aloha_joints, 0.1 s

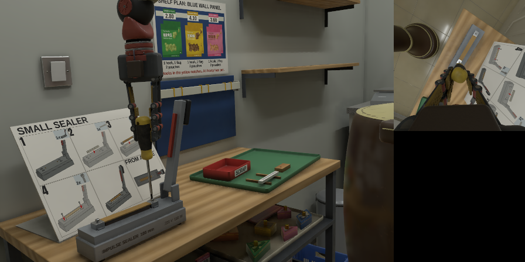R joints -39 23 31 82 0 45 -105, 502 390 240, -1 0 -100, 58 81 -1, 31. Torso joints 354. Camera -318 636 380, 90 -41 -17, -42 -90 -5
[-0.688, 0.394, 0.549, 1.428, 0.007, 0.778, -1.834, 0.23, 0.354]

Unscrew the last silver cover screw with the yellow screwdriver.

[-0.692, 0.398, 0.549, 1.425, -0.003, 0.780, -2.320, 0.16, 0.354]
